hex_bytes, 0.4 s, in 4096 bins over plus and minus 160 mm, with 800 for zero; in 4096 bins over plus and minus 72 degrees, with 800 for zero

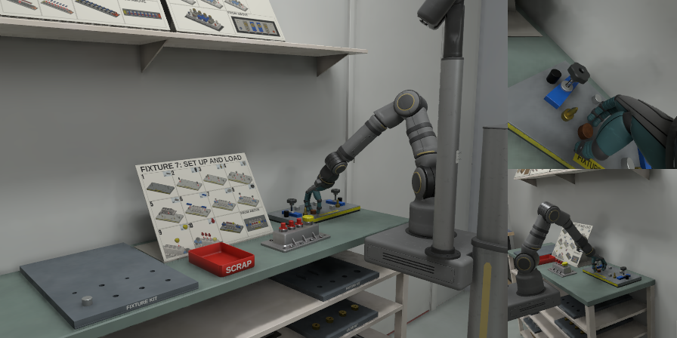R 218 424 1683, 1 100 0, -55 1 83, 38, tips 13 14 104, 18 65 105, 3 65 105. Base. Camera 463, 0 16 99, 100 1 0

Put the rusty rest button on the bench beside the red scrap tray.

80280280C8008008008B38008167FF8017E67FE8007E47FF800800800
